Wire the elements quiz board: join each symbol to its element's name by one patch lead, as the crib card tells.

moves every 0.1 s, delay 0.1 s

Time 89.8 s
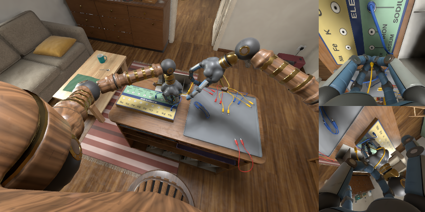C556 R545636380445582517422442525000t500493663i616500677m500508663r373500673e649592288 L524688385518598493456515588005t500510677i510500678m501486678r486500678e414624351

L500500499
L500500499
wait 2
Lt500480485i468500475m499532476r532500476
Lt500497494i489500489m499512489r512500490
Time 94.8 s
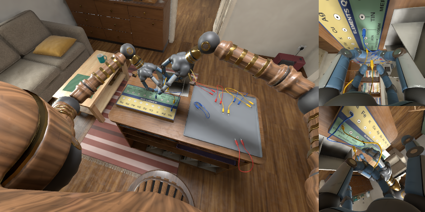C556 R510634387446582518422443525000t500493663i616500677m500508663r373500673e629587310 L500665399562576481470545584049t500534679i534500679m500466679r466500678e392631332

L518499493497500500500t500494500i496500500m500505500r504500500
L524499492497500500500i495500500
L525498492496500500500t500494500i495500500m500505500r504500500
L520499493497500500500t500495500i495500500m500505500r504500500e512497511
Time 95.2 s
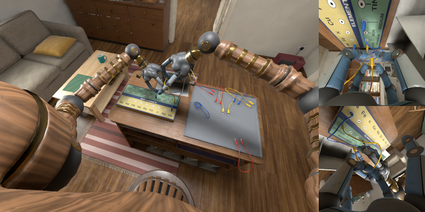C556 R510634387446582518422443525000t500493663i616500677m500508663r373500673e629587310 L510665396562575477470550581038t500528679i530500679m500471679r470500679e397632336

L513499495498500500500t500495500i495500500m500505500r504500500
L506499497t500494500i495500500m500505500r504500500
Lt500494500i495500500m500505500r504500500
Lt500494500i495500500m500505500r505500500
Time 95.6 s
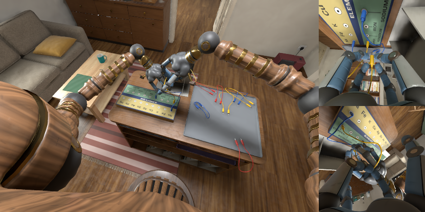C556 R510634387446582518422443525000t500493663i616500677m500508663r373500673e629587310 L513665395562575475470552580025t500521679i524500679m500476679r474500679e399631337

Lt500494500i495500500m500505500r505500500
Lt500494500i495500500m500506500r505500500
Lt500494500i494500500m500506500r505500500
Lt500499499i499500499m500506499r505500500
